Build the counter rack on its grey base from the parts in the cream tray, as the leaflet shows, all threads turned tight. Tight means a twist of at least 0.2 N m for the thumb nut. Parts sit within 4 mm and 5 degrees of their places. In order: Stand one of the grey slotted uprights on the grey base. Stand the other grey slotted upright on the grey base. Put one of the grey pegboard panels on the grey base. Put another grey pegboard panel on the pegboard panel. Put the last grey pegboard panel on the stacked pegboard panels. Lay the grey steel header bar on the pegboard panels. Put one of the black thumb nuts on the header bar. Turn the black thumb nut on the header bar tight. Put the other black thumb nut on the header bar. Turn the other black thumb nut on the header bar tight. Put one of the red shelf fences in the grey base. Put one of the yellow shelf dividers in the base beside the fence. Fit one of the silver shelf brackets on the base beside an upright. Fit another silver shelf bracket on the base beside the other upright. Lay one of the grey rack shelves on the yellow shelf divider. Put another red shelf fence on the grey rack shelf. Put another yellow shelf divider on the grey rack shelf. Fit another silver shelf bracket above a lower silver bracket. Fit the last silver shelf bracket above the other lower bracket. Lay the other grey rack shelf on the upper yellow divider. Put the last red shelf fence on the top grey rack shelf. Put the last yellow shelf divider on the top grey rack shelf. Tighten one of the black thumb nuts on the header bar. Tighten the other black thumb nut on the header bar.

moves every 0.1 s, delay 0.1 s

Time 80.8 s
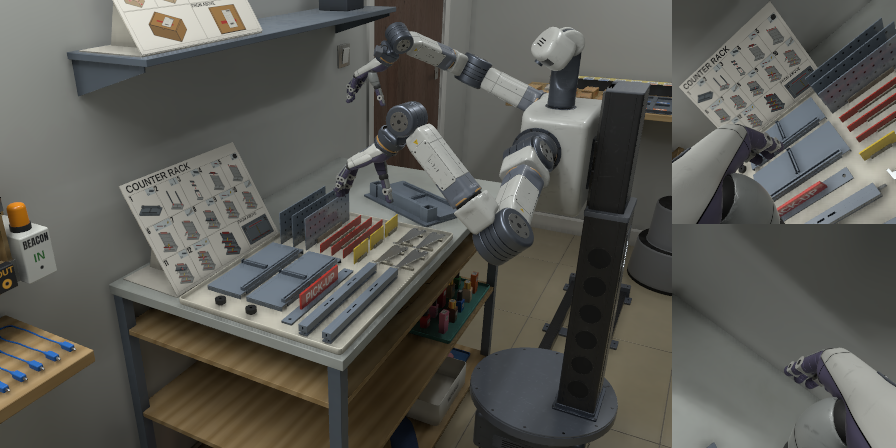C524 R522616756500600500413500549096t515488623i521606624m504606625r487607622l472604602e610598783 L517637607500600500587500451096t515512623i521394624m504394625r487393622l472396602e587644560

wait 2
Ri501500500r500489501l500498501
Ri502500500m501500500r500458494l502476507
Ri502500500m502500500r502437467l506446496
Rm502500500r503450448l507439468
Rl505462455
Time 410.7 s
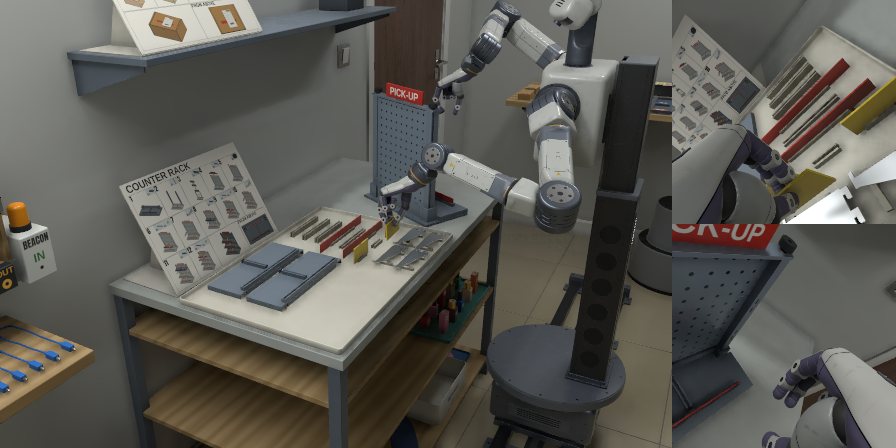C524 R588624758500600500416500554032t515523624i523571625m506570625r490540566l479539560e640563821 L540672649487598485589505455000t514460624i523448626m506447625r490457556l479460552e633645599

L528476466505501501500
L522479474505503501500
L513485484503504501500
L506492492502504501500
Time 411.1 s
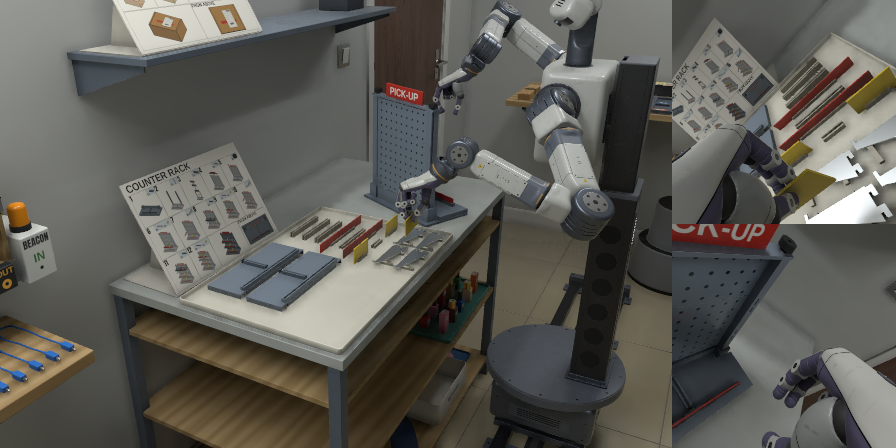C524 R588624758500600500416500554032t515523624i523571625m506570625r490540566l479539560e640563821 L548664638485598491588510454000t514460624i523448626m506447625r490457556l479460552e645649600

L502497497
L500499499
hold
hold
B500498500
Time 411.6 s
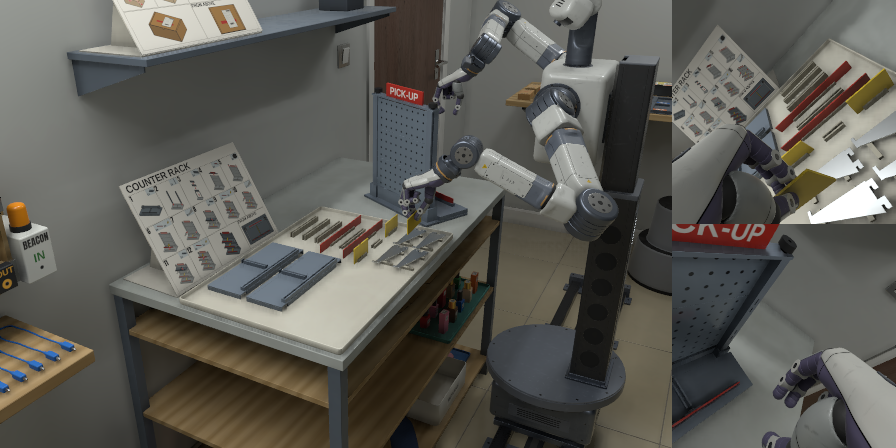C524 R588624758500600500416500554032t515523624i523571625m506570625r490540566l479539560e640563821 L549663637484598493587511451000t514460624i523448626m506447625r490457556l479460552e647649600

B500491501
B500481501
B499470502
B499461502
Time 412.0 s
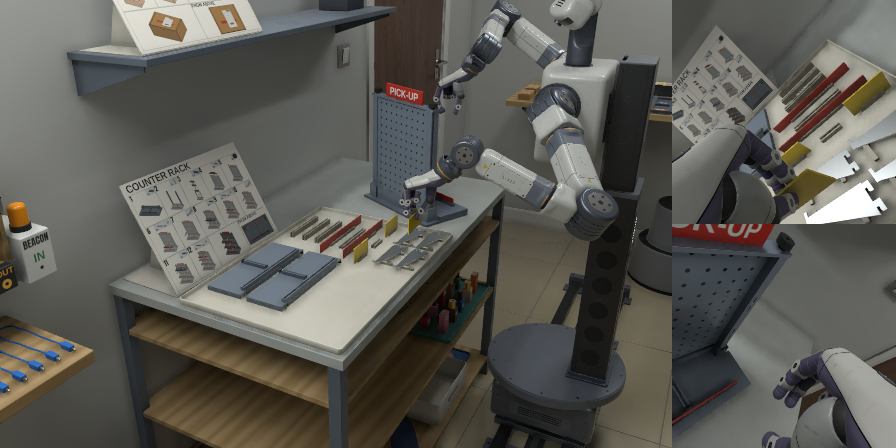C524 R589624760500600501416500554032t515523624i524571625m506570625r490540566l479539560e641563824 L551664639484598493587510451000t514460624i523448626m506447625r490457556l479460552e649649604

B499453503
B498445503
B498440504
B499435504
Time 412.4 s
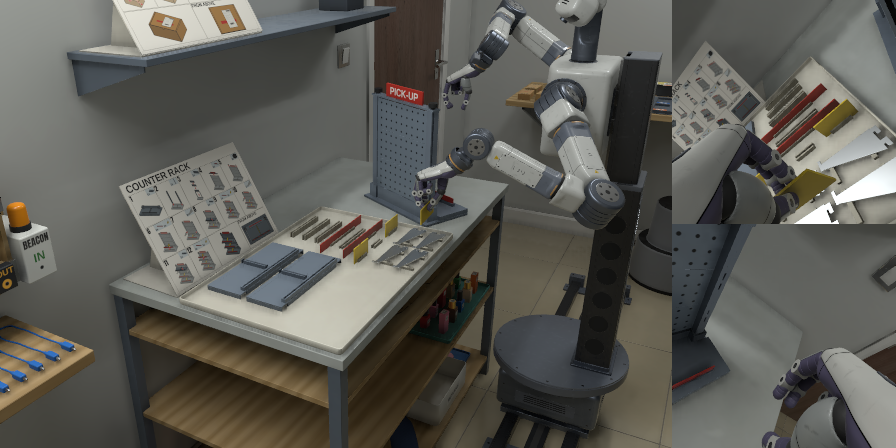C524 R598624776500600500415500553032t515523624i524571625m506570625r490540566l479539560e650563840 L561663656484598492587510452000t514460624i523448626m506447625r490457556l479460552e660649620

B498432504
B497430504
B497430504
B497433504
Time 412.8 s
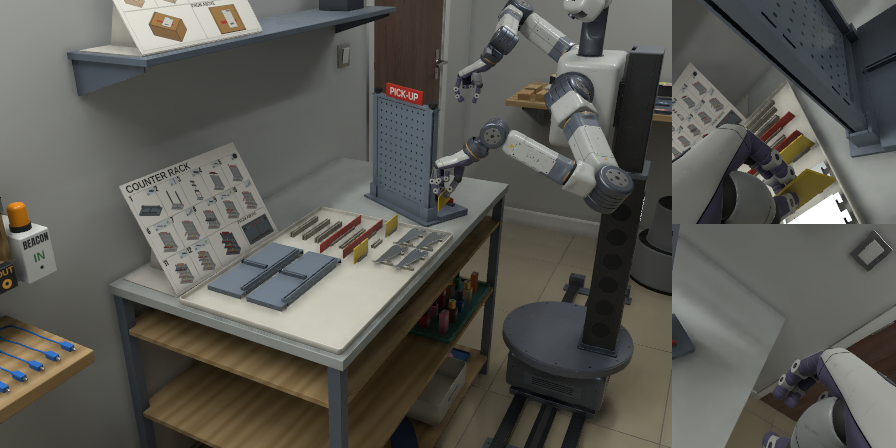C524 R612624801500600500415500552032t515523624i523571625m506570625r490540566l479539560e663563865 L576663679484598492588510453000t514460624i523448626m506447625r490457556l479460552e675649645

B497436504
B497440504
B497446504
B498453503
